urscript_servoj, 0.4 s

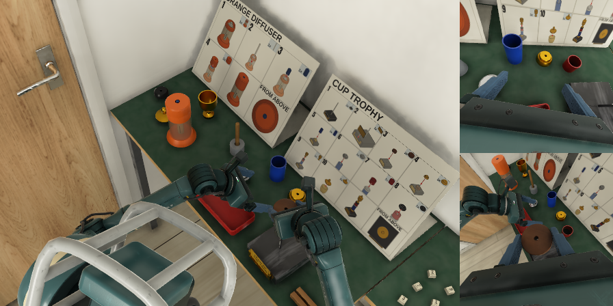R joints 48 12 -35 111 -132 92 4, 488 21 993, 40 59 -70, 82 -57 0, 56. L joints 28 29 -28 101 -142 63 2, 577 154 837, 64 -37 -68, -50 -87 0, 110. Torso joints 345. Base. Camera -76 -254 2021, 48 37 -80, 61 -79 0
servoj([0.8335, 0.2056, -0.6081, 1.9447, -2.3025, 1.5983, 0.0688]) # right
rq_move(124) # right
servoj([0.4905, 0.5077, -0.4896, 1.7600, -2.4712, 1.1059, 0.0347]) # left
rq_move(0) # left
set_torso([0.345])
set_base([0.000, 0.000, 0.0000])

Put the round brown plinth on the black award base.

servoj([0.7078, 0.2308, -0.6344, 1.9397, -2.3681, 1.4927, 0.0041]) # right
rq_move(147) # right
servoj([0.4898, 0.5077, -0.4896, 1.7594, -2.4713, 1.1047, 0.0342]) # left
